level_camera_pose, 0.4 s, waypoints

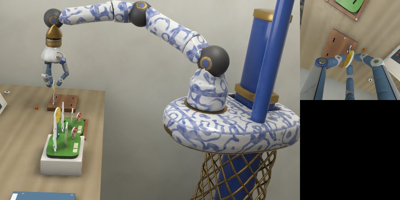R -331 512 1396, 0 100 1, -100 0 -9, 26, tips 0 -21 146, 19 11 147, -19 10 146. Camera 622, 4 36 93, 99 -11 0
R417628599500600501400500491026t500500500i500500500m500500500

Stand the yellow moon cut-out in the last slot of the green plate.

R417629599500600501400500490026i501500499
